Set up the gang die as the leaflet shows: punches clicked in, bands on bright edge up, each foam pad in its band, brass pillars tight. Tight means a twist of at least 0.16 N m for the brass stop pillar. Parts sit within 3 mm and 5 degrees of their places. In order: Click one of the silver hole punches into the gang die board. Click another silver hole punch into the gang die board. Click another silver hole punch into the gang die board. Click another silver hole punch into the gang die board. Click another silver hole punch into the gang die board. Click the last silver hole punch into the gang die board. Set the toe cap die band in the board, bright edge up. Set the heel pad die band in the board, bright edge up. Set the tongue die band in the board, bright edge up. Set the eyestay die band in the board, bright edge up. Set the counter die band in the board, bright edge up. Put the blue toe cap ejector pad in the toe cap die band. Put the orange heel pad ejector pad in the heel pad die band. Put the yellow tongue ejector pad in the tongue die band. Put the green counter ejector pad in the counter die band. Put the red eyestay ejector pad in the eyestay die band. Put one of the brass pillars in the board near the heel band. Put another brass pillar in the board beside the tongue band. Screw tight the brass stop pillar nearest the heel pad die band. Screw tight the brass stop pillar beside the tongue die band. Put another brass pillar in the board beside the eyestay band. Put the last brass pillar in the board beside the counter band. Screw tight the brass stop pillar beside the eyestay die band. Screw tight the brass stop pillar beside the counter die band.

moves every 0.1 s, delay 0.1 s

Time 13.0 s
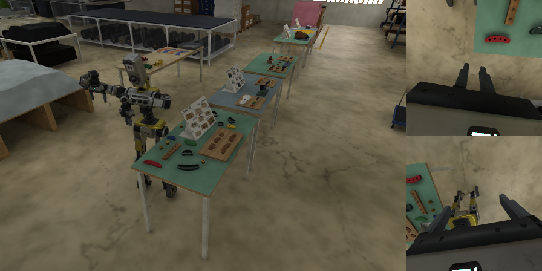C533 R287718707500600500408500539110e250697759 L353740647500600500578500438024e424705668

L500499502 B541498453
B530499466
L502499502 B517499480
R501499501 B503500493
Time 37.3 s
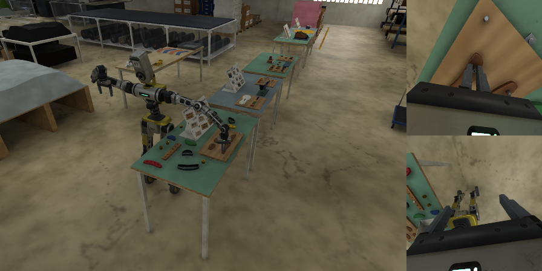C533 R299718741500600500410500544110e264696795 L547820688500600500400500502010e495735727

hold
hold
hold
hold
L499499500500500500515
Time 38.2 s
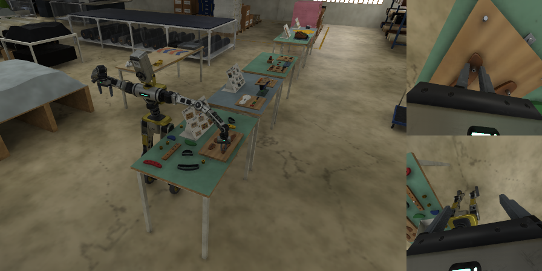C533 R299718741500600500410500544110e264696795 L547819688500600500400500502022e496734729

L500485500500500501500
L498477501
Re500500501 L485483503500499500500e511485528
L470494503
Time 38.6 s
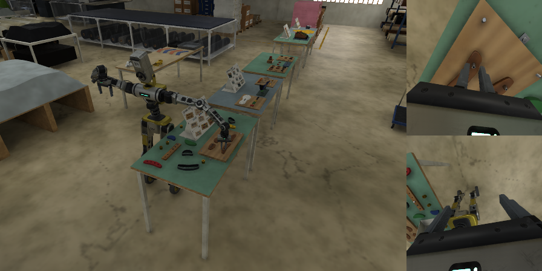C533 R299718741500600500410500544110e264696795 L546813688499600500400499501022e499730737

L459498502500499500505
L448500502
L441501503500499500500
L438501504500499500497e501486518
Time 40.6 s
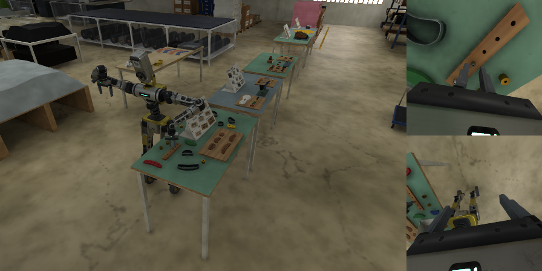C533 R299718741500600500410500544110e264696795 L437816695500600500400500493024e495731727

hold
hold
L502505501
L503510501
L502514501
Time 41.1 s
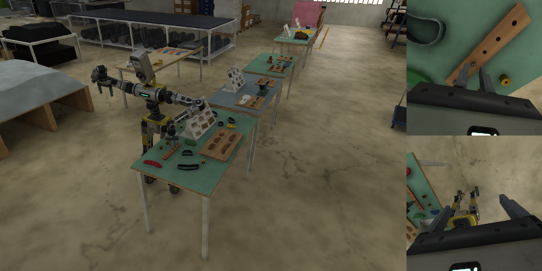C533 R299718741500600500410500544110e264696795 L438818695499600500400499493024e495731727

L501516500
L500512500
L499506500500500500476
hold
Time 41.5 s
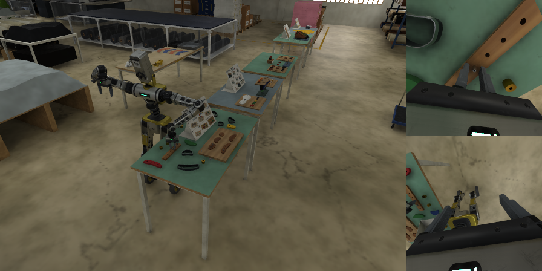C533 R299718741500600500410500544110e264696795 L438823695499600500400499493021e494733725

hold
hold
L501498500
L501485500
L503473500
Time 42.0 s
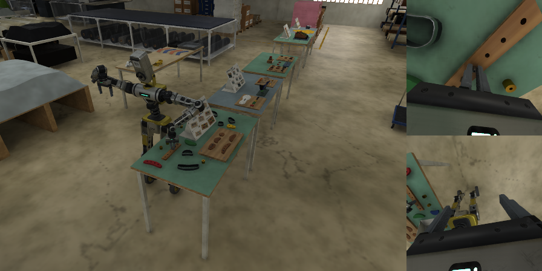C533 R299718741500600500410500544110e264696795 L438822695500600500400500493010e494732726

L520472500
L539478500
L553487500e512479540
L559494501e509480539
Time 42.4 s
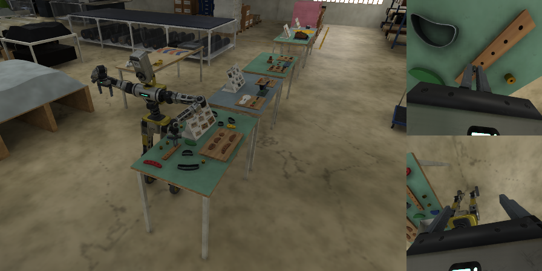C533 R299718741500600500410500544110e264696795 L453811695499600500400499493010e500723740

L562498500e506484535
L563500500500500499500e503487528
L562500500e501492521
L562500500e501494518
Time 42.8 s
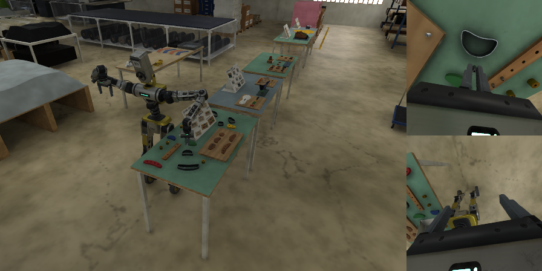C533 R299718741500600500410500544110e264696795 L476811695500600500400500493010e501717753

L562500500e501498514
L562500500
L562500500
L562500500
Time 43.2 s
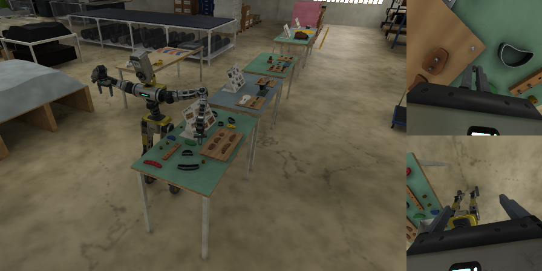C533 R299718741500600500410500544110e264696795 L504811696499600500400499493010e502717757

L562500500e501511495
L562500500e501515490
L560500500e501517482
L557501500e500520476
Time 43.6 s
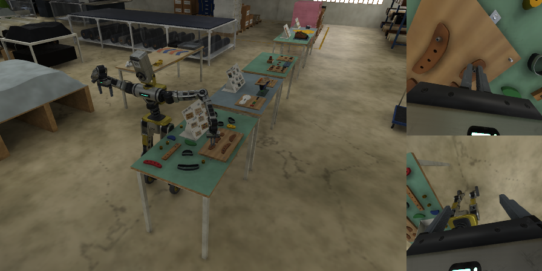C533 R299718741500600500410500544110e264696795 L530811696499600500400499493010e502723752

L547505500500500499500
L534507500
L519505499
hold
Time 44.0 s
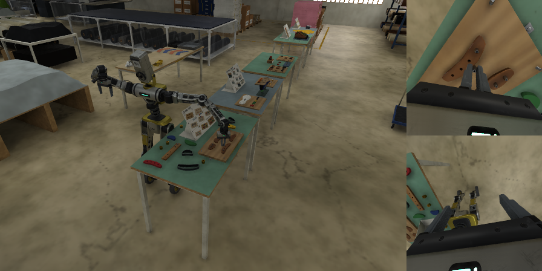C533 R299718741500600500410500544110e264696795 L548813696499600500400499493010e500730742

hold
hold
L501505500
L501509501
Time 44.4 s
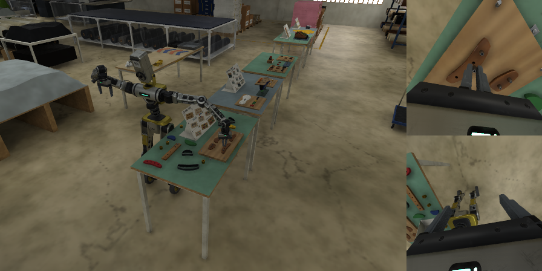C533 R299718741500600500410500544110e264696795 L549813696500600500400500493010e500731741

L501509500
L501507500
L500508500
L500509500
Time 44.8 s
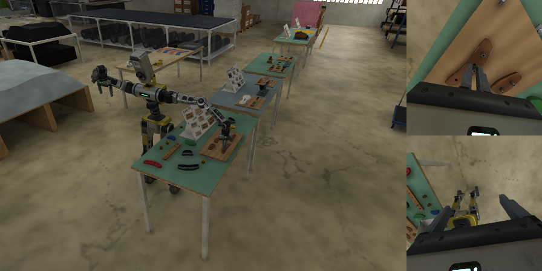C533 R299718741500600500410500544110e264696795 L550817696500600500400500493010e500733739

L500509500
L500508500
L500505500
hold
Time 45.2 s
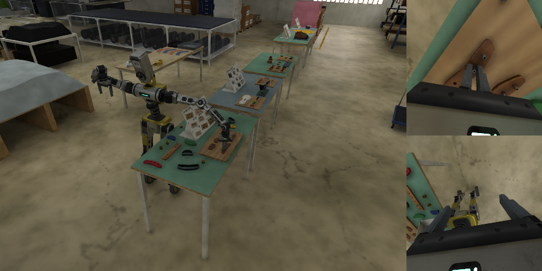C533 R299718741500600500410500544110e264696795 L549820696500600500400500493010e499734737

L500502500
L500499500
hold
hold
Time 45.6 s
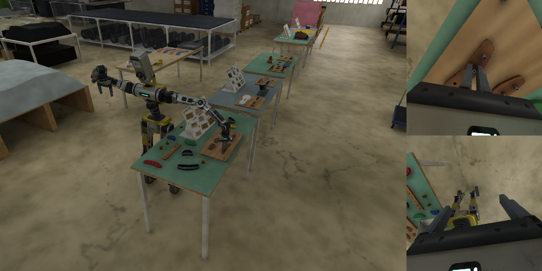C533 R299718741500600500410500544110e264696795 L549820696500600500400500493010e499734737

hold
L500499500500500500514
L500499500500500500512
hold
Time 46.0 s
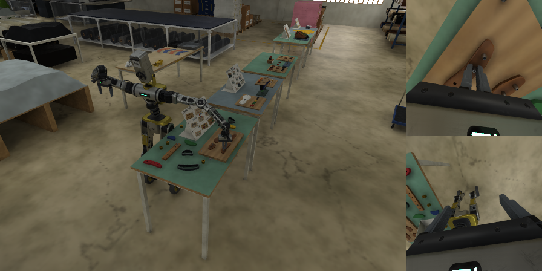C533 R299718741500600500410500544110e264696795 L549820696500600500400500493022e499734737

hold
L500493500
L499480500
L491477500
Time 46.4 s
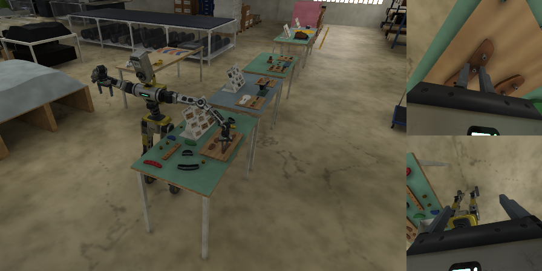C533 R299718741500600500410500544110e264696795 L549817696500600500400500493022e500732740

L473486498500499500500
L456495496500499500505
L445498495500499500500e503483524
L438498494500499501497e501485517
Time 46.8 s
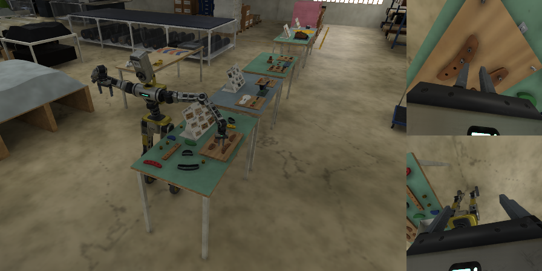C533 R299718741500600500410500544110e264696795 L536812695501600500400501492027e502723751

L435499494500499501500e500488510
L435500495500498501500e499489505
L435499494500498501500e499493499
L435499495e499497495
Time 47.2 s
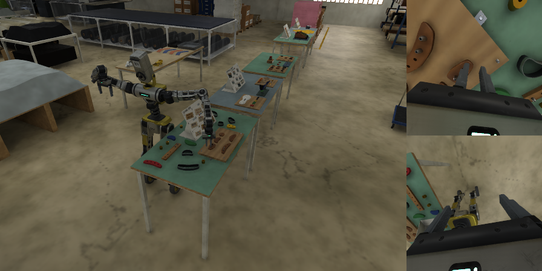C533 R299718741500600500410500544110e264696795 L508811692500600499401500490024e501718753

L435499495500499501500e499501491
L436500495500498501500
L436499495
L436499495501498500500
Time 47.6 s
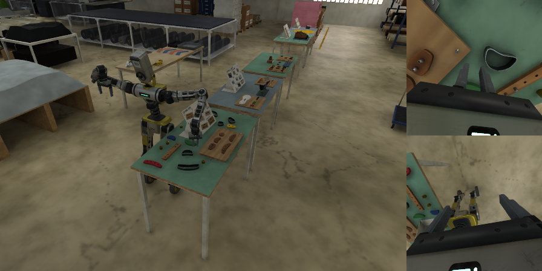C533 R299718741500600500410500544110e264696795 L480811690500600499401500488024e501719747

L436499494
L436499494
L436499495500498501500
L439499495
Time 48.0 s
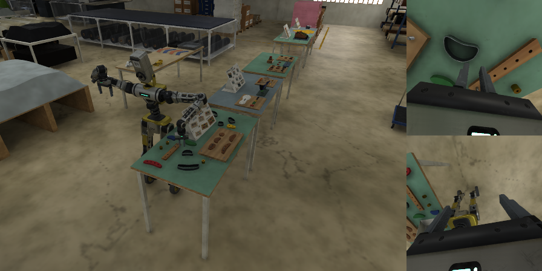C533 R299718741500600500410500544110e264696795 L452810687500600500401500487024e497727732

L450499496
L464500497500499500500
L482500498
L495500499
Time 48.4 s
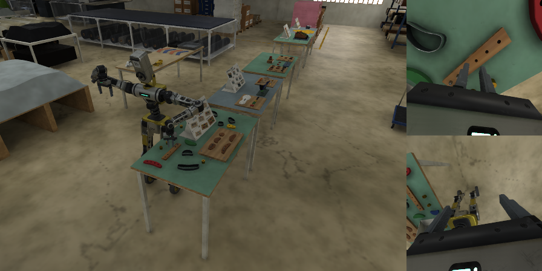C533 R299718741500600500410500544110e264696795 L433810685500600500401500485024e491734721

hold
hold
hold
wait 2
L501500501
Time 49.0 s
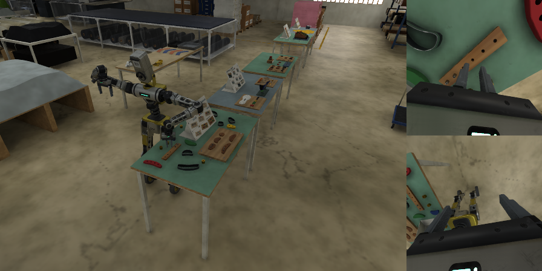C533 R299718741500600500410500544110e264696795 L433810685500600500401500485024e492734721

hold
hold
hold
B495500502
B483500507
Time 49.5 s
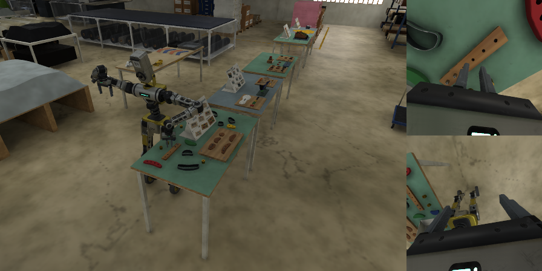C533 R299718741500600500410500544110e264696795 L433810686500600500401500484024e492734722

B470500511
B467500512
B477500508
B489500501
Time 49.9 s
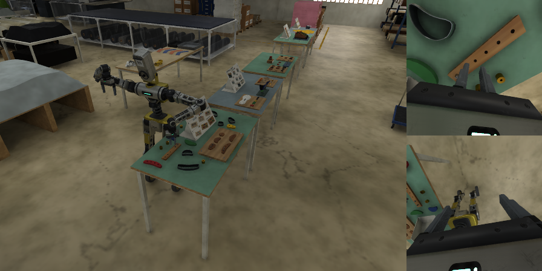C533 R307718750500600500409500541110e270696802 L442809698500600499402500482024e500733736

B488500494
B480500489
B478500488
B487500493
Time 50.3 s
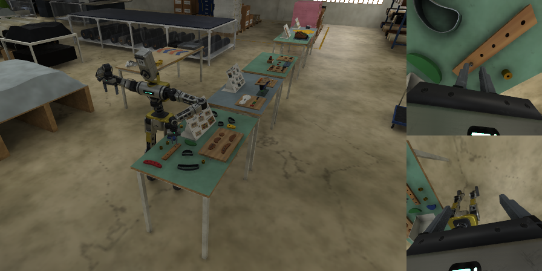C533 R308718757500600500410500543110e273696812 L442810703500600500401500484024e501734740

hold
hold
hold
hold
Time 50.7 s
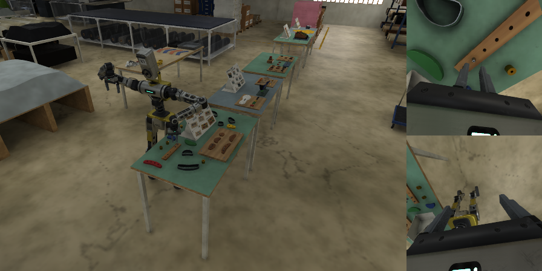C533 R308718759500600500410500544110e273696813 L442810704500600500401500484024e501734740

hold
hold
hold
hold
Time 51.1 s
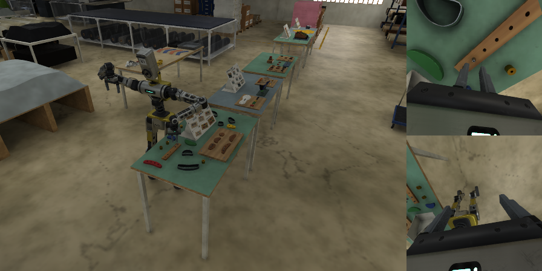C533 R308718759500600500410500544110e273696813 L442810704500600500401500484024e501734740

hold
L500507500
L500514500
L500516500
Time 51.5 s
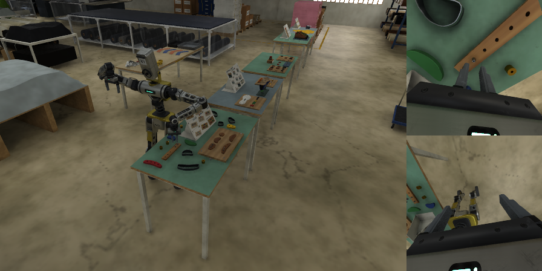C533 R308718760500600500410500544110e273696813 L442812704500600500401500484024e500734740

L500513499
L499507499
L500503500
hold
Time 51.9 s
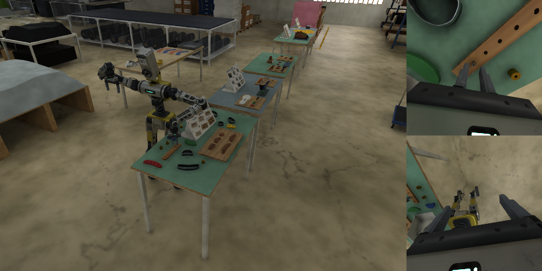C533 R308718760500600500410500544110e273696813 L442816704500600500401500484024e500735739

hold
L501503500
L501508500
L500513500
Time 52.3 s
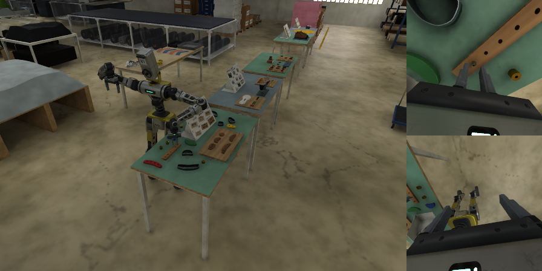C533 R308718760500600500410500544110e273696813 L442817704500600500401500484024e499736739

L500516500
L500512500
L500506500500501500476
hold
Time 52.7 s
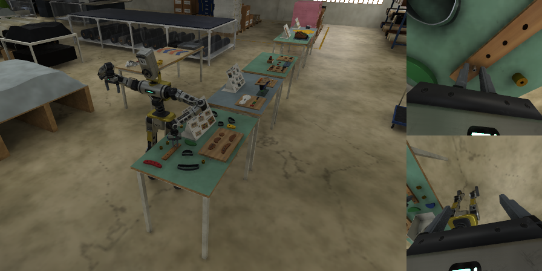C533 R308718759500600500410500544110e273696813 L442823704500600500401500484024e498737737

L500501500500500500500
L500500500
L500497500
L500485500
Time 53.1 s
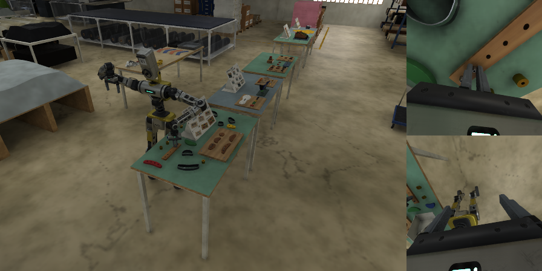C533 R308718760500600500410500544110e273696813 L442823704500600500401500485010e499737737

L503473500
L520472500
L539479500
L552487499
